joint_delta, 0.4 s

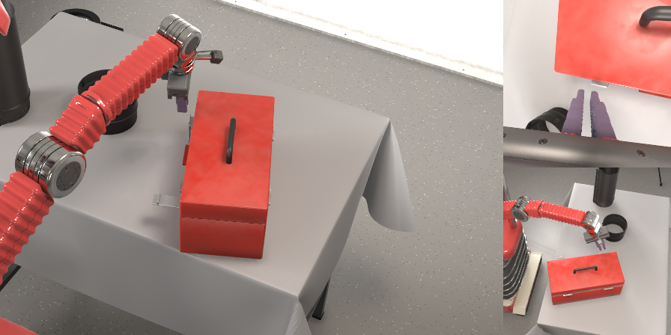R joints -77 51 29 10 85 57, 156 784 1085, -10 29 -95, 33 -89 -31, 12. Camera 883 -652 2416, -25 68 -69, 91 40 7

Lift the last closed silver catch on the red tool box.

R502503499502496497500
